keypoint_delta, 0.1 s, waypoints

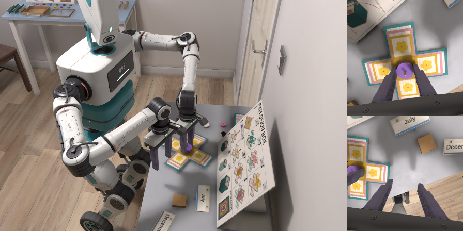R -54 944 839, 0 100 0, -60 0 -80, 66. L 48 1014 980, 1 100 0, -58 0 -81, 43. Base. Camera 1046, -1 65 76, 100 1 0

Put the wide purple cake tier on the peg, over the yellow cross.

R501500501 L500503500503500504497500494 B500500500
